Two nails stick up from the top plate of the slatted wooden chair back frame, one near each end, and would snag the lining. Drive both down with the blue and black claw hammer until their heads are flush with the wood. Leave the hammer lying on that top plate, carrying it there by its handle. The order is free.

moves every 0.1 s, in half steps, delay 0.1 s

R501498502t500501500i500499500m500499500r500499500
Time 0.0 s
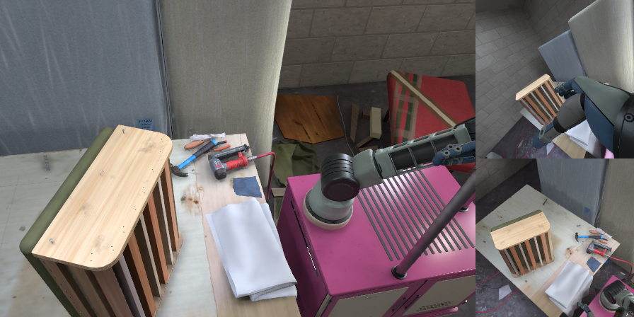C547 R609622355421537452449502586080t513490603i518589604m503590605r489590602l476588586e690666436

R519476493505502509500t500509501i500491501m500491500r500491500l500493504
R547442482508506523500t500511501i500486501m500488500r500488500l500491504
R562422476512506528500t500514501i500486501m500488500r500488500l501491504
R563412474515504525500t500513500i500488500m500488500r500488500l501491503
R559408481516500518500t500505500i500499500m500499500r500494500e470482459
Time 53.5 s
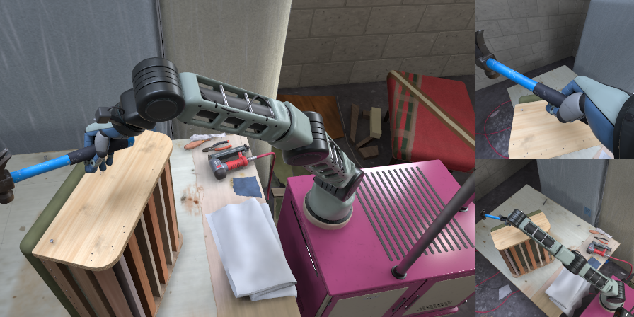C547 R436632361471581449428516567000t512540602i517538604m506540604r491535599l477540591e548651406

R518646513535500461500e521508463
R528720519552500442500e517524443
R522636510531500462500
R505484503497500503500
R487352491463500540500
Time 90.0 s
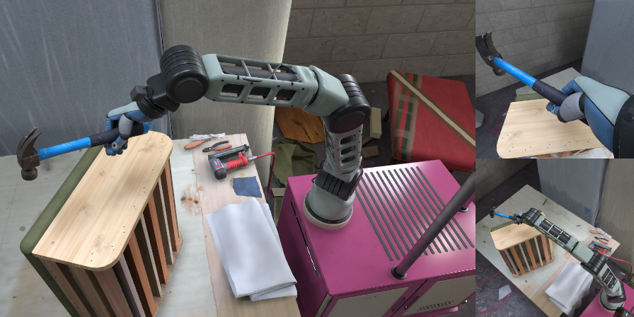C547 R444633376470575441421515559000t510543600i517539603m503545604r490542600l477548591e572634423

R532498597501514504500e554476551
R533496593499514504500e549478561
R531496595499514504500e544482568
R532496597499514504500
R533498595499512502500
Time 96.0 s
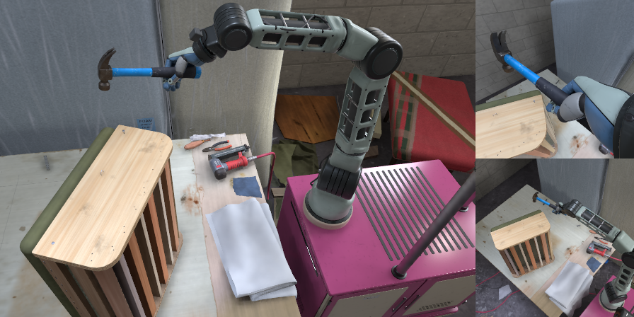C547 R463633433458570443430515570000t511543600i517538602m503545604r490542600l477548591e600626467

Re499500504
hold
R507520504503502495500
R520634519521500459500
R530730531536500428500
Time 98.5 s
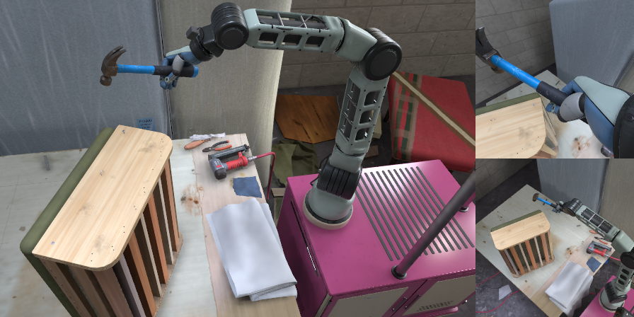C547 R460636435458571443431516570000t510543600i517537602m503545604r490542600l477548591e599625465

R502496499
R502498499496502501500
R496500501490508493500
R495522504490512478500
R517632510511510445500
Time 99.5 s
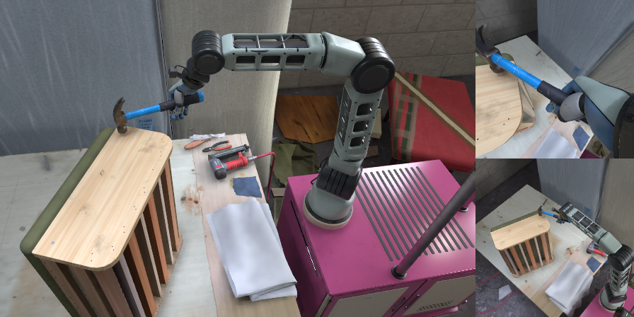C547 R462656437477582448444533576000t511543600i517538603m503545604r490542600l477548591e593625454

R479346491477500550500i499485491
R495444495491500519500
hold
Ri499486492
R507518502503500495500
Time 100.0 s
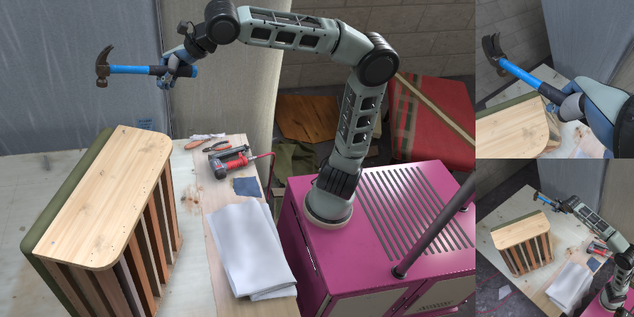C547 R459637435461570440438528573000t510543600i517537602m503545604r490542600l477548591e595625458

R524626510520500459500
R538716516536500428500e455504423
R528644511526500451500
R506498500504500501500
R482366495491500548500
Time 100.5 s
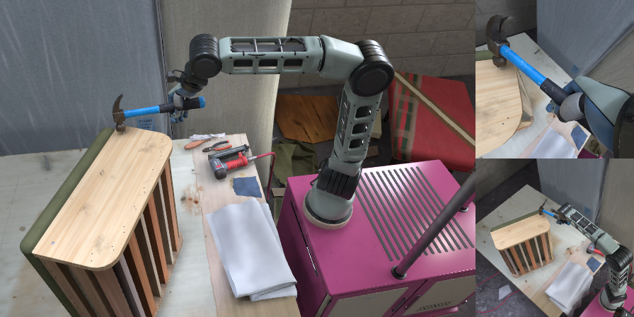C547 R464665438485587453448533579000t511544600i517537602m503545604r490542600l477548591e591626450

R468294482483500573500
R480346487486500554500
R496444495494500523500
hold
R502496499
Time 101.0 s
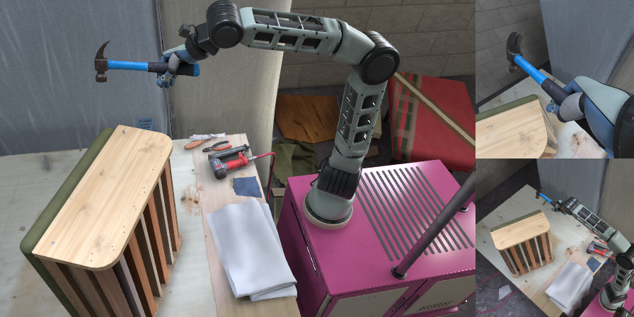C547 R459635435457573446438519576000t511543600i517537602m503545604r490542600l477548591e596625460

hold
R502496499
R502496499506498507500
R503498497516494514500
R504500493522490519500
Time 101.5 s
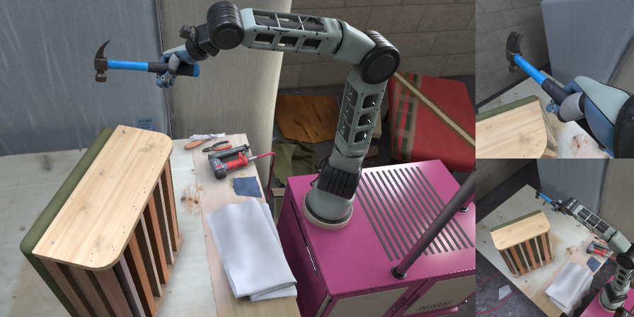C547 R458636435456573448437515576000t511543600i517537602m503545604r490542600l477548591e596625461

R504500491522488519500
R516570498529490492500
R537696512540494443500
R540700516534498436500
R521578507511500474500
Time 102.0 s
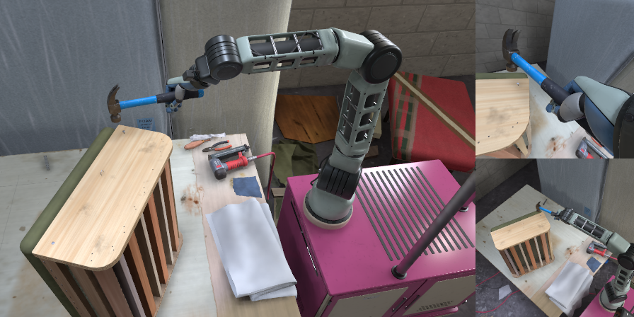C547 R464664436476592468431507572000t511543600i517537602m503545604r490542600l477548591e598625461

R493428496490502522500e508500527
R469312486471500560500e519502553
R469308486470500563500i499487492e517502545
R488394495483500536500
hold
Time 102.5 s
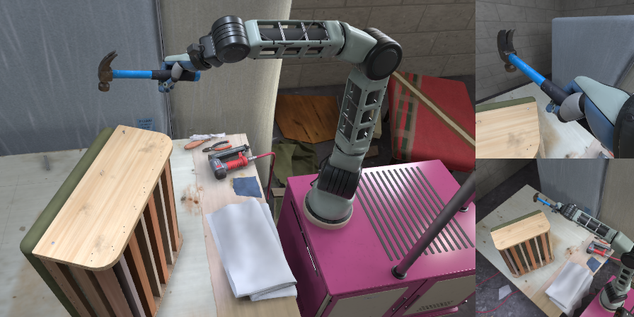C547 R459637434452576457431497572000t511543600i517536602m503545604r490542600l477548591e599625465

R502496499
R502496499
R513568509510500478500
R531700522529500435500
R534704524529500435500t506524484i499488493
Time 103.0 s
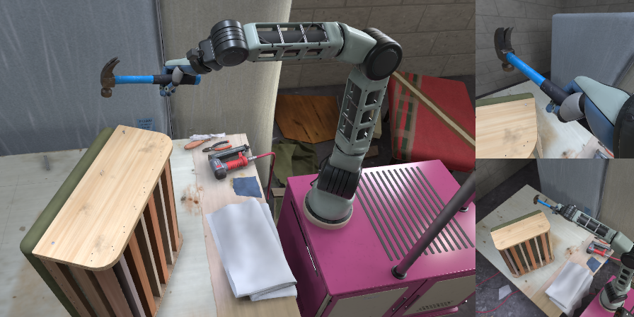C547 R461649436462584461430501572000t511544600i517536602m503545604r490542600l477548591e599625465

R516580512511500474500
R491428498489500520500
R468312484469500559500e522502554
R469306486466500562500e518502549
R488396493481500535500e507502525
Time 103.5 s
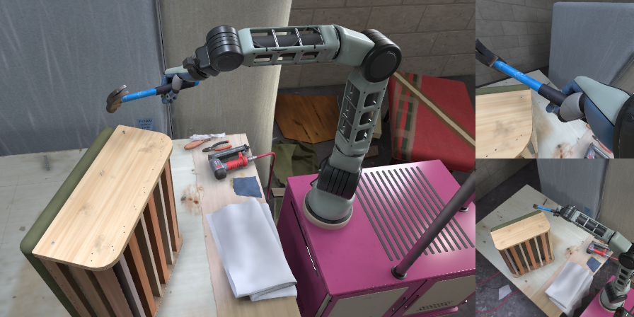C547 R459644436458580458430501572000t510544600i517536602m503545604r490542600l477548591e598625463

Re502500508
R502496499
hold
R502496499493500498500
R502496501483502490500
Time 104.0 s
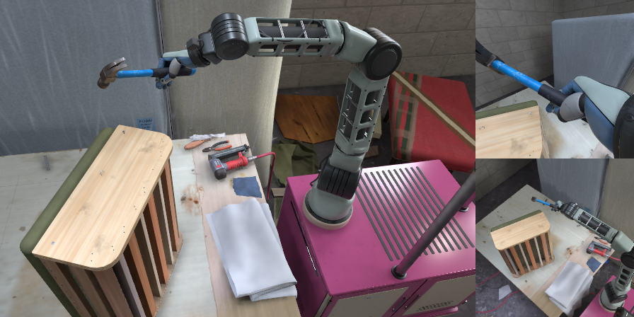C547 R458637435452574453430501572000t510544600i517536602m503545604r490542600l477548591e599625465

R504494501477502486500
R504492501475502484500
R504494499477502484500
R502494499477504484500
R514562504493504467500
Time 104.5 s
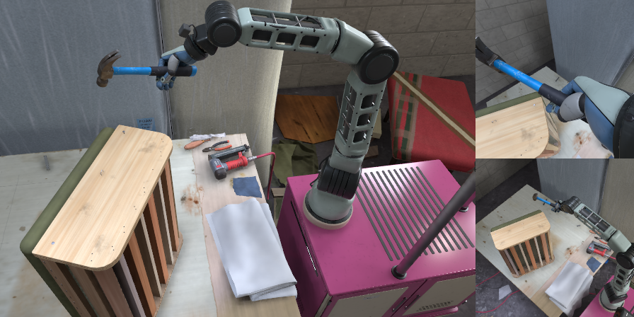C547 R458637435463570439435528571000t510544600i517536602m503545604r490542600l477548591e595625458

R535680515521502434500
R537686514526500437500e458508412
R518574505511500474500e479504456
R493432496491500521500
R471326492475500557500t506523484
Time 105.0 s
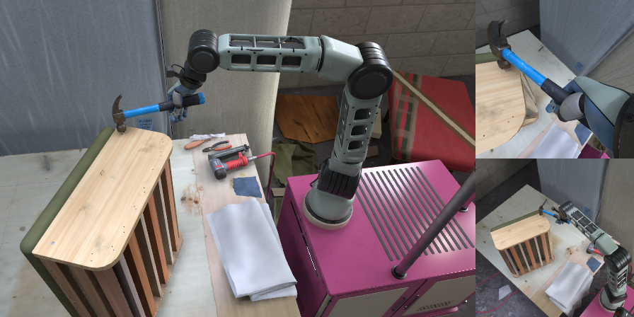C547 R463660437485582445446539575000t510545600i517536601m503546604r490542600l477548591e590626449

R471320487473500560500i499489494
R488402493485500533500
R499472496
R502494499499500504500i499490494
hold
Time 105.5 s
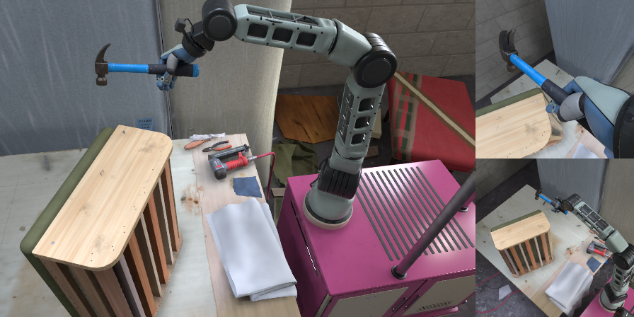C547 R458637435465568436436533570000t511545600i517535601m503546604r490542600l477548591e594625457

hold
R503496497509498508500
R503496495517496516500
R505494495519494517500
R509516495521494509500
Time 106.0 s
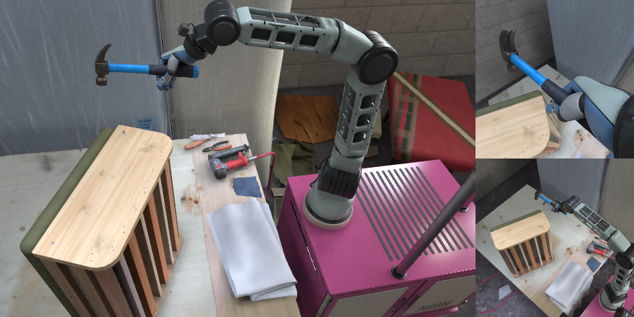C547 R458637434461572442432521571000t511545600i517535601m503546604r490542600l477548591e596625462

R526630505532496468500
R540722516540498430500
R528648511524498452500t506523483
R505500503499500498500
R481364493481500543500
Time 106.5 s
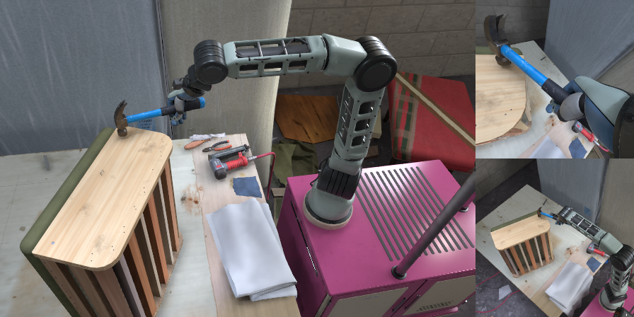C547 R464666437486590458436524573000t511545599i517535601m503546604r490542600l477548591e593625454

R466292483469500567500i499491495e526500570
R480348489475500551500e516502548
R495444495e505502519
Rt505523484e500500506
hold
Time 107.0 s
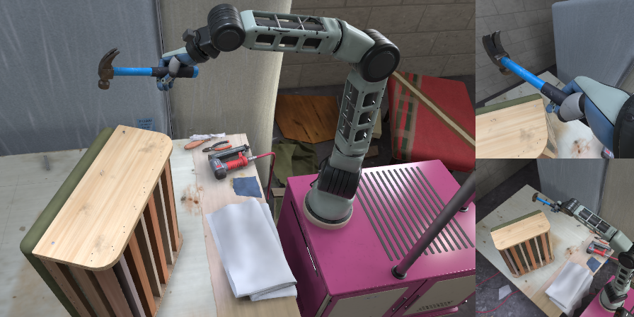C547 R458637434459573445430514570000t511545599i517535601m503545604r490542600l477548591e597625463

R504496499499502502500
R502498493498514501500
R506522490501524489500
R525632499522518454500
R541724513537506427500
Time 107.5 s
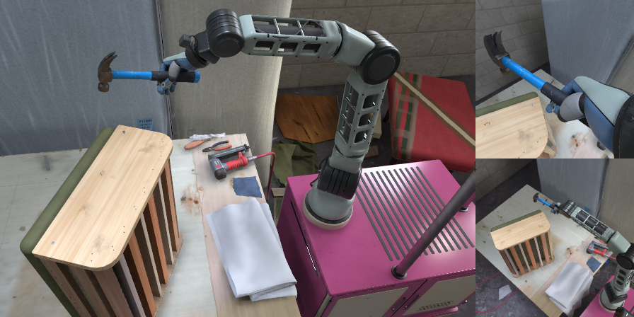C547 R459643433460578452440517578000t511545599i517535601m503545604r490542600l477548591e596625460

R530650512523502450500
R507502502501500498500
R481364493481500543500
R467292485469500567500e525498559
R479344491477500550500e516500541
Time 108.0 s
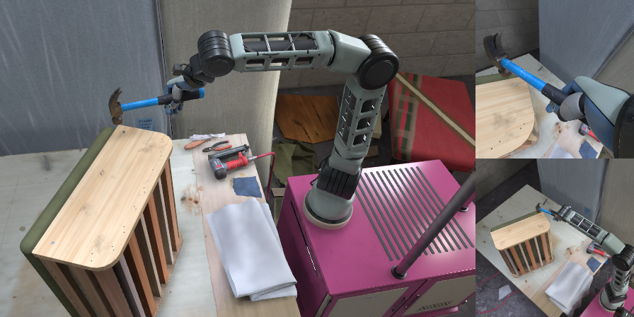C547 R461650433466583456443519580000t511546599i517536601m503546604r490542600l477548591e594625455

R495442495490500522500e505500517
Re500500508
hold
R502496499
R505518503503500495500
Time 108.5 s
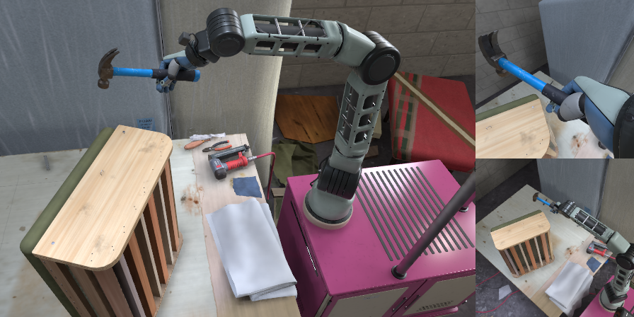C547 R458637432454574450440516579000t511546599i517536601m503546604r490542600l477548591e596625460

R519632517521500457500
R533728530536500428500
R524650520524498452500
R504504507501500496500
R481364491479500541500
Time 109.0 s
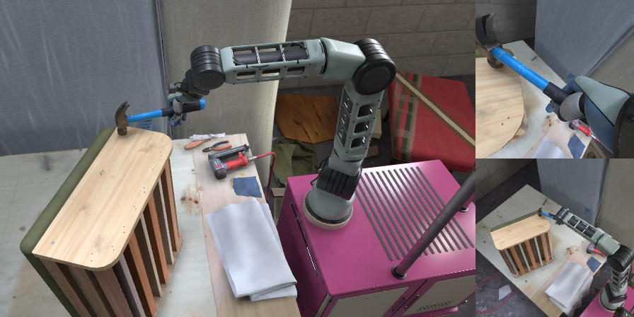C547 R463669437483592464446522582000t511546599i517536601m503546604r490542600l477548591e591626449

R465292481467500568500
R478344490475500551500t504521485e515500539
R495442495e503500518
R499490498e500500506
Re499500504
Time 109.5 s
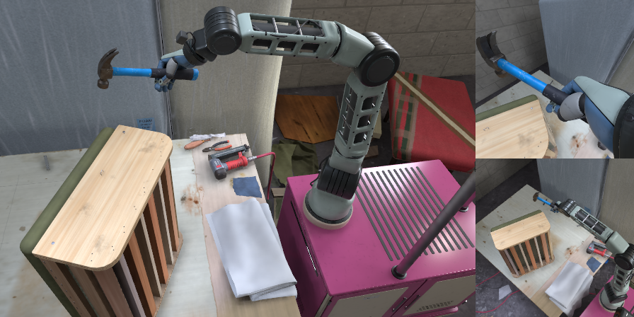C547 R457638434455574450440517578000t511546599i517536601m503546604r490542600l477548591e595625458

hold
hold
R524632512520500459500
R543742521538500423500
R531662514525500447500
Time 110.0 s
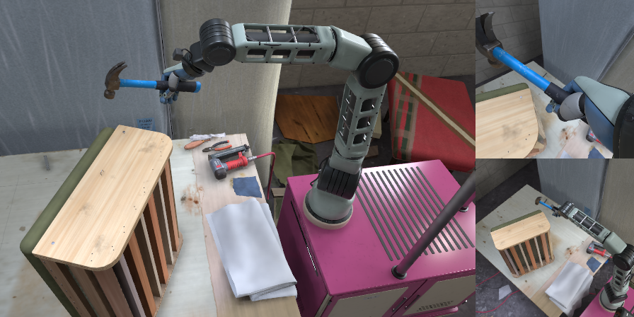C547 R462665437479590462445522581000t511547599i517536601m503546604r490542600l477548591e592626451

R505506503501500496500
R479366491480500541500
R465290481467502566500
R478340490475502551500i499489494
R495444495
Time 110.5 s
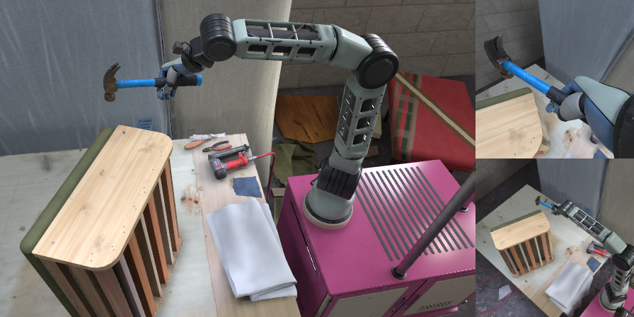C547 R457641434458576451441518578000t511547599i517536601m503545605r490542600l477548591e594625455

R499490498497500505500t503520486
R502496499
R506518500503500495500
R520630505521500459500
R531726508536500428500t503519487e452508404
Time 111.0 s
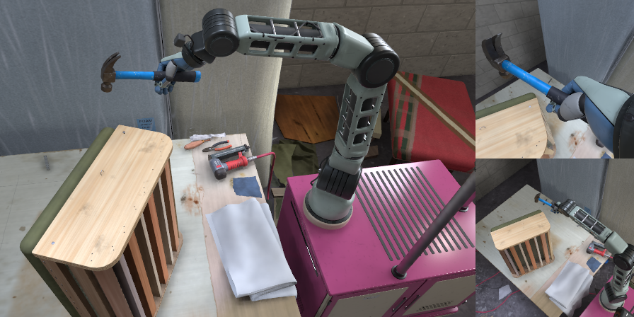C547 R458643434460578452441519579000t511547598i517536602m503545605r490542600l477548591e595625456

R524652504523500450500e461508422
R505498496501500498500e497502490
R480364495480500541500
R466292483469500565500
R478342490475500551500
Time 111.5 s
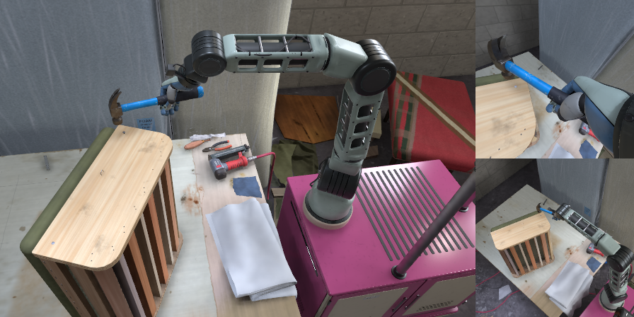C547 R458652434468584455443521580000t511547598i517536602m503545605r490542600l477548591e591626449

R495442495
hold
R502496499
R504518501503500495500
R522630510521500459500i499488493
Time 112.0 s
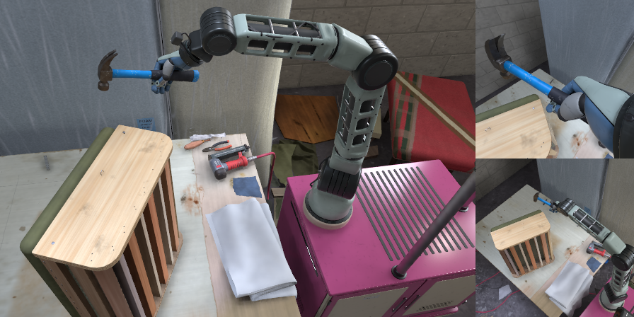C547 R456640433458576450441519578000t511547598i517536602m503545605r490542600l477548591e593625454

R538724518536500428500
R528652511523500450500
R507506502501500496500
R481364491481500543500i499489494
R466292483469500567500
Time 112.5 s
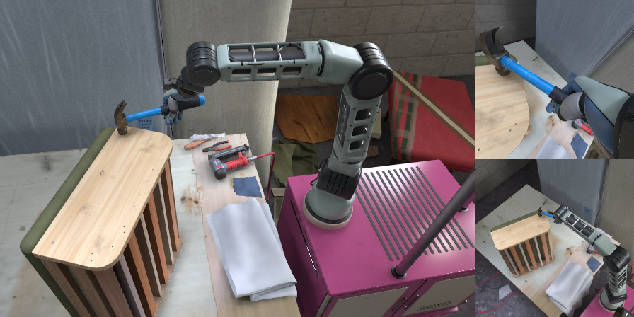C547 R459658434474587458445522580000t511548598i517536602m503545605r490542600l477548591e590626448

R479344491475500551500t503518488i499488493
R495440497
R499490498t502518488
hold
R507518502503500495500
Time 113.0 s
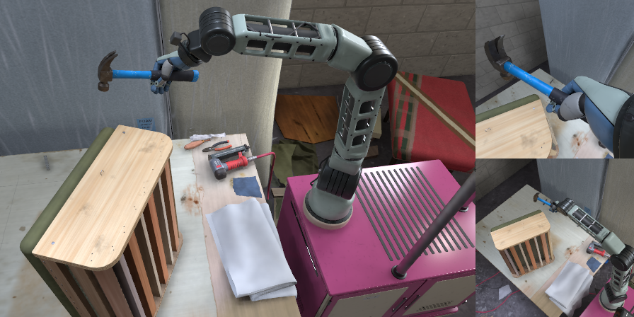C547 R455638433457575449440519578000t511547598i517536601m503545605r490542600l477548591e593625453

R526632511521500459500
R542728517536500428500e459510416
R530654510525500449500e465510427
R503502497503500495500e494502487
R473366491480500541500t502517488
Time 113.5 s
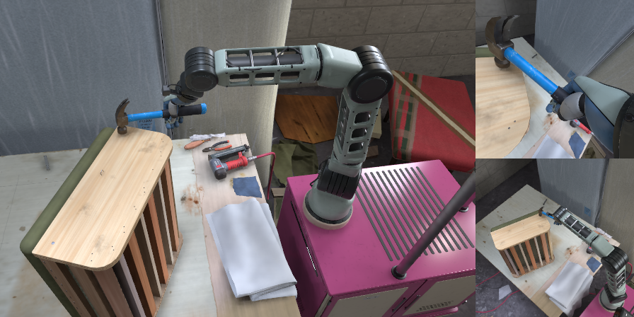C547 R461671436486592464448524582000t511548598i517536601m503545605r490542600l477548591e588627442

R454296478467500568500
R471346485475500551500
R491440492
hold
hold
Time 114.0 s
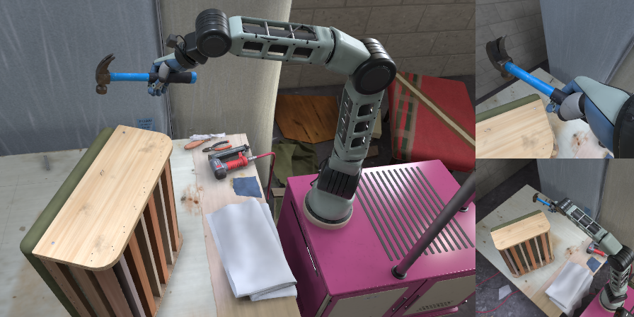C547 R453640432458575449441519578000t511548598i517536601m503545605r490542600l477548591e591626450

R531626514520500459500t502517489
R555734524538500423500i499488493e466510433
R537652514525500449500i499489494
R509506502503500495500
R474366491481500543500
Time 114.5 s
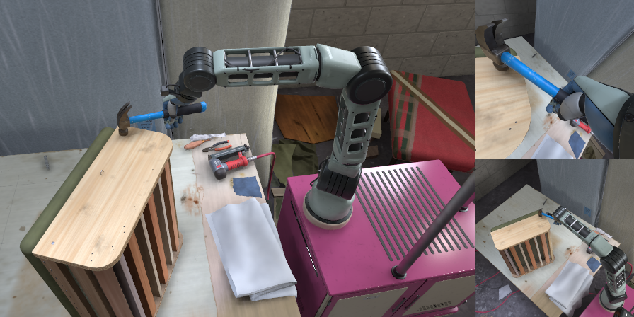C547 R461671435486592464449525582000t511548598i517536601m503545605r490542600l477548591e587627441

R454296478469500567500i499488493
R469348486476500548500
R492442494489500520500
hold
R502496499t501517489
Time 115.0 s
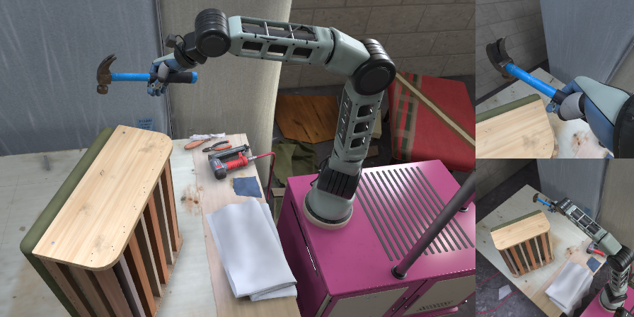C547 R453639432458575449441519578000t511548598i517536602m503545605r490542600l477548591e591626449

R506518500505500495500
R529630513521500459500
R548726522536500428500e463510429
R535650515523500450500e471510444
R506504500501500498500
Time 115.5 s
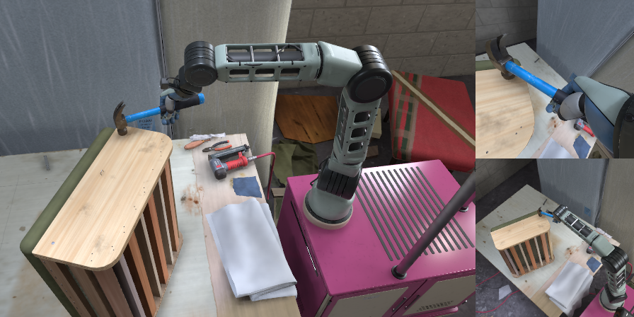C547 R460672435487592464449525582000t511548598i517536601m503545605r490542600l477548591e586627440

R473368491480500545500
R454300478466500570500t501516489
R469350486474500553500i499487492
R491444492490500522500
hold
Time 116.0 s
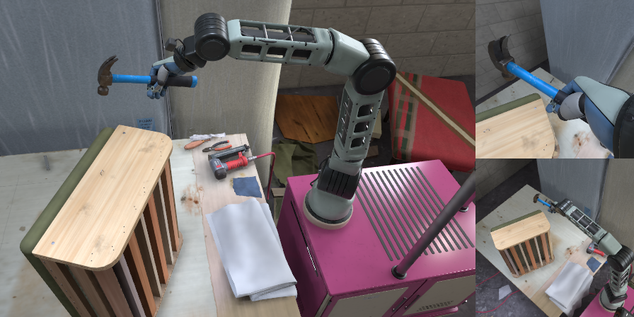C547 R452641431457574449440519578000t511548598i517536601m503545605r490542600l477548591e591626449

Ri499488493
R507516504503500495500
R530628517521500459500
R551722525536500428500e463510429
R535648515523500450500e471508442
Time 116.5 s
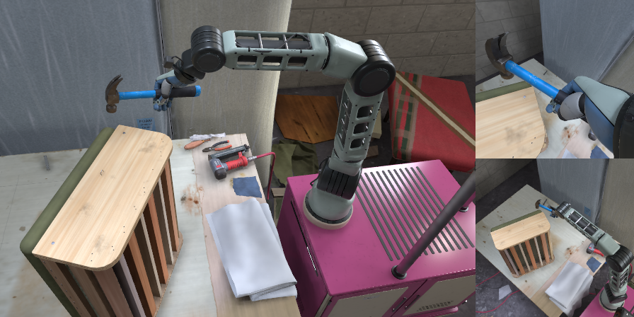C547 R456661434473586457445523580000t511548598i517535601m503545605r490542600l477548591e590626448

R506502500501498498500
R473366491480496541500
R453296482467494566500
R468350488474496549500
R490442494
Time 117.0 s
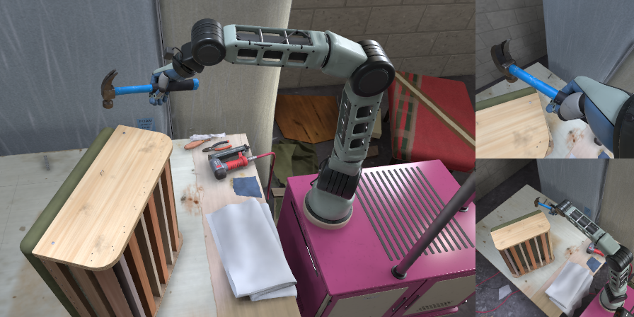C547 R452642432459575447438520576000t511548598i517535601m503545605r490542600l477548591e590626449

Rt500516490
hold
R502494501
hold
R517566508511500480500
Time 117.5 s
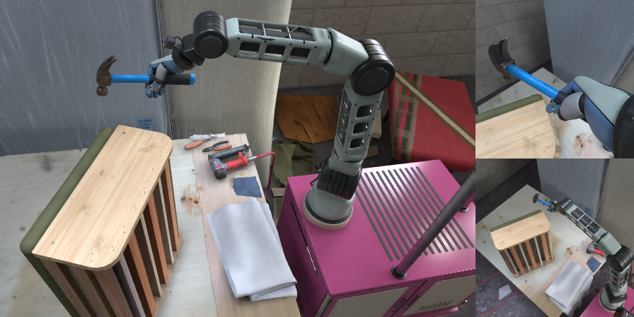C547 R451641432458574447438520576000t511548598i517535601m503545605r490542600l477548591e590626449

R546694522534500438500
R548696522534500436500e467510436
R524578510515500473500e483506463
R490430493491500519500e511496518
R461314480469500559500
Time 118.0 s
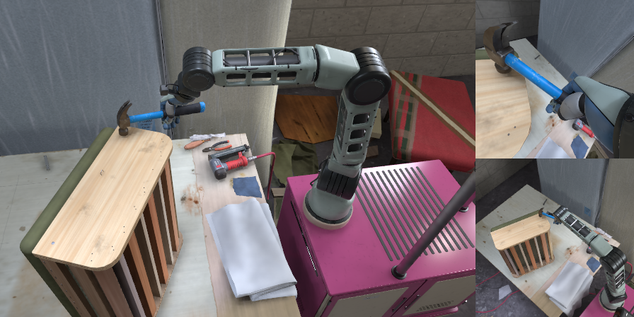C547 R458670436484591461445525580000t511548598i517535601m503545605r490542600l477548591e587627440

R461312480468500561500
R482396488483500534500
R496474495494500510500
hold
R502494501
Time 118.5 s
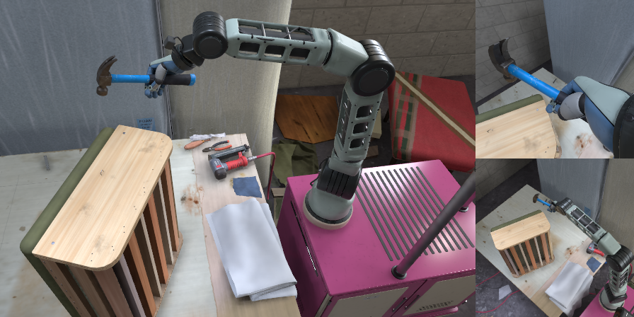C547 R451641432458573447438520576000t511548598i517535601m503545605r490542600l477548591e590626448

hold
R519568507512500478500
R548696524534500438500
R551702525534500436500
R524576512513500473500
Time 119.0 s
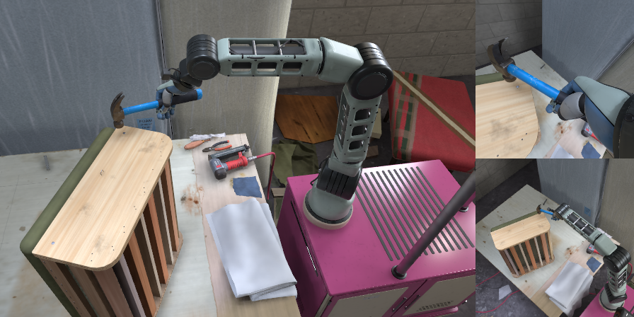C547 R459672436485591461445525580000t511548598i517535601m503545605r490542600l477548591e587627442

R488428495489498520500t499515490
R459314480468494557500
R460312482467494559500
R481402493482498532500i499487492
R495474497
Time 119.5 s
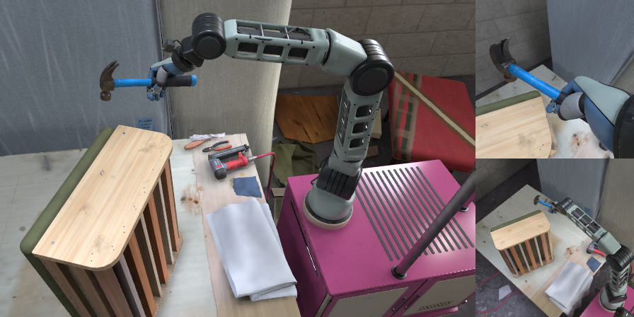C547 R451642432461574445436520574000t511548598i517535601m503545605r490542600l477548591e590626449

hold
Ri499488493
R519566509513500480500
R544690523535500440500e475508447
R546696522536500436500e464512431
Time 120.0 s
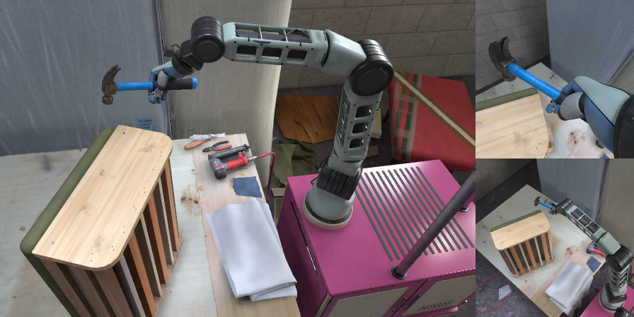C547 R454654434470582451439523576000t511548598i517535601m503545605r490542600l477548591e590626448

R523572506515500473500
R490430494489500520500
R460316478467500559500
R461314480467500559500
R485400490482500532500t499515490
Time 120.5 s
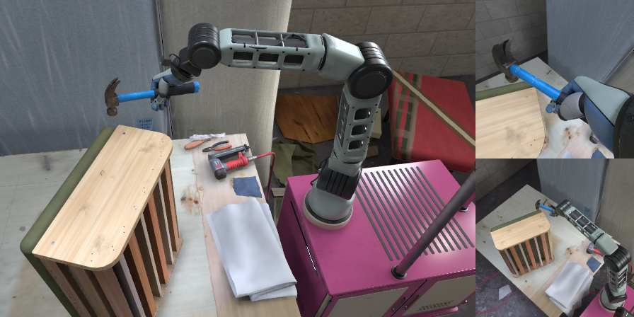C547 R451644433463576447436521574000t511548598i517535601m503545605r490542600l477548591e589626447

hold
R502494501
hold
R517566510513500480500
R544694525536500438500
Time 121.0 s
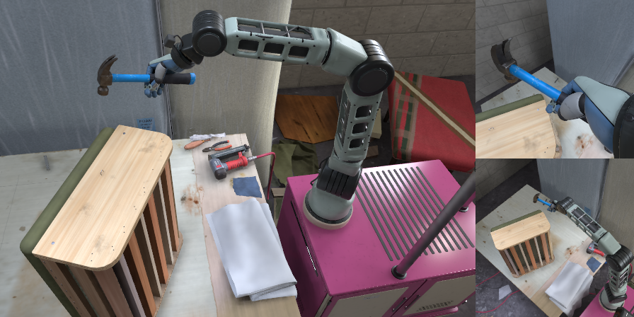C547 R451642432461574446436521574000t511548598i517535601m503545605r490542600l477548591e590626448

R546700524538498435500e465512435
R522578510515498473500e481506464
R490432493489500520500
R460316478467500559500
R462310477466500562500
